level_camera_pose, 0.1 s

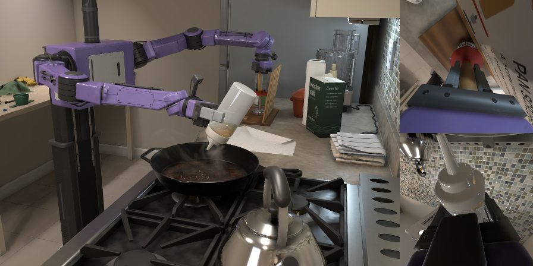R 81 296 1056, 72 3 -69, 66 26 70, 74. L 287 369 1873, 0 100 0, 50 0 -86, 30. Base. Camera 1428, 0 31 95, 100 0 0
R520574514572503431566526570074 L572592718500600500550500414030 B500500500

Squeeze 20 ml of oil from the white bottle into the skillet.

R521574514572503431566526570065 L572593719499600500550500414001
